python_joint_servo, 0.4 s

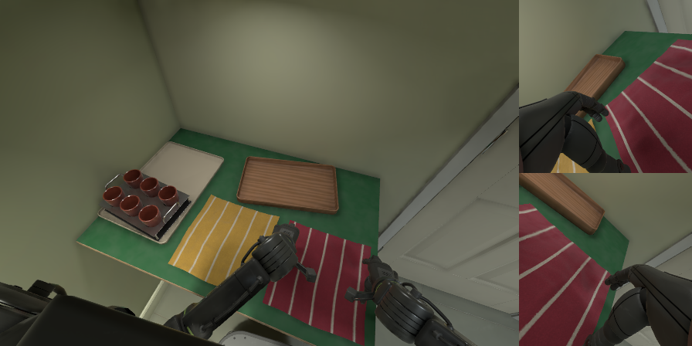R joints 1 54 -49 129 -4 -72 75, 357 -208 51, 2 0 -100, 99 -14 2, 81, tips 13 -11 103, 20 89 104, 5 90 105, -9 33 56, -18 33 50. L joints -3 5 -41 117 -19 -79 32, 386 2 72, 2 0 -100, -99 14 -2, 69, tips 12 2 105, 20 -80 106, 5 -80 105, -8 -34 55, -18 -33 50. Torso joints 818. Base. Head 14 50. Camera 128 16 684, 62 16 -76, 25 -97 0
right.servo_j([0.023, 0.935, -0.859, 2.247, -0.063, -1.253, 1.313])
right.gripper.move(0.081)
right.move_thumb(0.013, -0.011, 0.103)
right.move_index(0.020, 0.089, 0.104)
right.move_middle(0.005, 0.090, 0.105)
right.move_ring(-0.009, 0.033, 0.056)
right.move_little(-0.018, 0.033, 0.050)
left.servo_j([-0.058, 0.080, -0.709, 2.037, -0.327, -1.373, 0.553])
left.gripper.move(0.069)
left.move_thumb(0.012, 0.002, 0.105)
left.move_index(0.020, -0.080, 0.106)
left.move_middle(0.005, -0.080, 0.105)
left.move_ring(-0.008, -0.034, 0.055)
left.move_little(-0.018, -0.033, 0.050)
torso.move(0.818)
base.move(0.000, 0.000, 0.000)
head.move(0.251, 0.869)

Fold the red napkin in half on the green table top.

right.servo_j([0.021, 0.938, -0.858, 2.247, -0.064, -1.250, 1.315])
right.move_thumb(0.013, -0.010, 0.103)
right.move_little(-0.017, 0.033, 0.050)
left.servo_j([-0.057, 0.079, -0.711, 2.035, -0.330, -1.374, 0.553])
left.move_thumb(0.012, 0.001, 0.105)
base.move(0.001, -0.002, 0.012)
